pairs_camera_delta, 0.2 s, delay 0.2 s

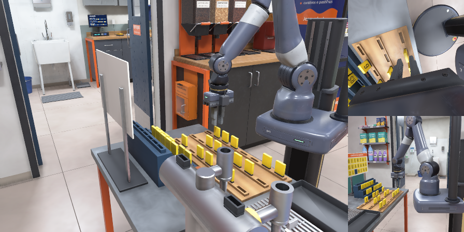R 168 22 1059, 1 94 35, 87 -18 45, 20. Base. Camera 1281, -1 -94 -35

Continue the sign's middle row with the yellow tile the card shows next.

position x=+2 y=+7 z=+4 | base forward=+0 left=+0 turn_left=+0.0
